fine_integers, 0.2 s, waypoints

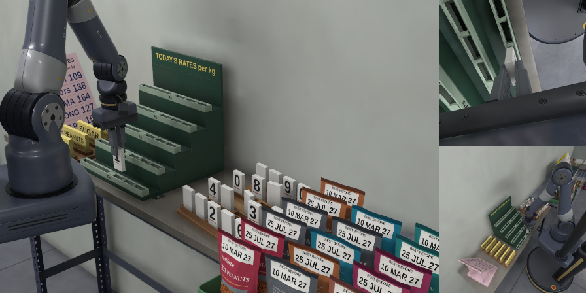R 290 154 109, 1 0 -100, -96 -28 -1, 11. Base. Camera -165 -1448 762, 40 84 -37, 90 -43 -2
29035,15366,10947,-25134,18807,-159,1082,0,0,0

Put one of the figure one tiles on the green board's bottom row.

28548,16375,9604,-25087,18799,-60,33,2,-11,0
